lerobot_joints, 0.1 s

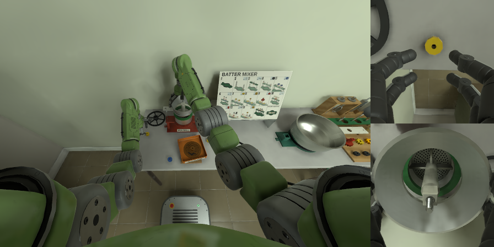R joints -20 53 23 30 130 135 60, 655 13 246, -1 0 -100, -1 100 0, 126, tips 19 -78 143, 18 78 144, -18 77 144, -18 -78 143. L joints 12 25 10 67 135 127 124, 575 298 62, 0 0 -100, -100 -1 0, 43, tips 19 30 147, 18 -29 147, -18 -30 147, -18 30 147. Torso joints 833. Base. Head 0 55. Camera 108 1 809, 57 0 -82, 0 -100 0
{"right_j1.pos": -20.1, "right_j2.pos": 52.9, "right_j3.pos": 22.7, "right_j4.pos": 30.4, "right_j5.pos": 130.2, "right_j6.pos": 134.6, "right_j7.pos": 59.6, "right_grip.pos": 100, "right_thumb_x.pos": 19.0, "right_thumb_y.pos": -78.3, "right_thumb_z.pos": 143.4, "right_index_x.pos": 18.4, "right_index_y.pos": 78.0, "right_index_z.pos": 143.5, "right_middle_x.pos": -18.4, "right_middle_y.pos": 77.5, "right_middle_z.pos": 143.7, "right_ring_x.pos": -18.4, "right_ring_y.pos": -78.0, "right_ring_z.pos": 143.4, "left_j1.pos": 11.5, "left_j2.pos": 24.5, "left_j3.pos": 10.1, "left_j4.pos": 67.3, "left_j5.pos": 135.0, "left_j6.pos": 127.1, "left_j7.pos": 124.0, "left_grip.pos": 34, "left_thumb_x.pos": 18.5, "left_thumb_y.pos": 29.6, "left_thumb_z.pos": 146.5, "left_index_x.pos": 18.4, "left_index_y.pos": -29.2, "left_index_z.pos": 146.6, "left_middle_x.pos": -18.4, "left_middle_y.pos": -30.0, "left_middle_z.pos": 146.7, "left_ring_x.pos": -18.4, "left_ring_y.pos": 29.6, "left_ring_z.pos": 146.5, "t1.pos": 832.8, "forward.pos": 0.0, "left.pos": 0.0, "turn_left.pos": 0.0, "pan.pos": -0.3, "tilt.pos": 54.7}

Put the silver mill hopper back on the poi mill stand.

{"right_j1.pos": -20.0, "right_j2.pos": 52.1, "right_j3.pos": 23.7, "right_j4.pos": 30.6, "right_j5.pos": 129.6, "right_j6.pos": 135.4, "right_j7.pos": 59.0, "right_grip.pos": 99, "right_thumb_x.pos": 18.2, "right_thumb_y.pos": -54.1, "right_thumb_z.pos": 150.2, "right_index_x.pos": 18.4, "right_index_y.pos": 42.0, "right_index_z.pos": 151.8, "right_middle_x.pos": -18.4, "right_middle_y.pos": 45.0, "right_middle_z.pos": 151.8, "right_ring_x.pos": -18.4, "right_ring_y.pos": -41.8, "right_ring_z.pos": 151.8, "left_j1.pos": 11.5, "left_j2.pos": 24.5, "left_j3.pos": 10.1, "left_j4.pos": 67.3, "left_j5.pos": 135.0, "left_j6.pos": 127.0, "left_j7.pos": 124.0, "left_grip.pos": 34, "left_thumb_x.pos": 18.5, "left_thumb_y.pos": 29.7, "left_thumb_z.pos": 146.5, "left_index_x.pos": 18.4, "left_index_y.pos": -28.4, "left_index_z.pos": 146.5, "left_middle_x.pos": -18.4, "left_middle_y.pos": -30.2, "left_middle_z.pos": 146.7, "left_ring_x.pos": -18.4, "left_ring_y.pos": 29.7, "left_ring_z.pos": 146.5, "t1.pos": 832.8, "forward.pos": 0.0, "left.pos": 0.0, "turn_left.pos": 0.0, "pan.pos": -0.2, "tilt.pos": 54.7}
